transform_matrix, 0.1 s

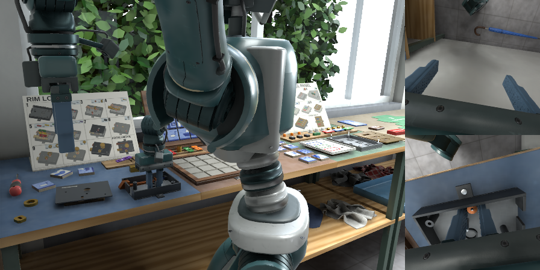R 303 -187 17, 0 0 -100, 70 71 0, 20. L 252 299 319, -1 -1 -100, -64 76 0, 110. Base. Camera -84 737 452, 24 -94 -25, -97 -25 2
right matrix: -0.710 0.704 0.000 0.303 0.704 0.710 0.000 -0.187 0.000 0.000 -1.000 0.017; gripper: 0.020
left matrix: -0.765 -0.644 -0.010 0.252 -0.644 0.765 -0.007 0.299 0.012 0.001 -1.000 0.319; gripper: 0.110
base: 0.000 0.000 0.000

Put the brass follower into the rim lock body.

right matrix: -0.710 0.704 0.001 0.303 0.704 0.710 0.001 -0.187 0.000 0.001 -1.000 0.027; gripper: 0.029
left matrix: -0.765 -0.644 -0.009 0.252 -0.644 0.765 -0.007 0.299 0.012 0.001 -1.000 0.319
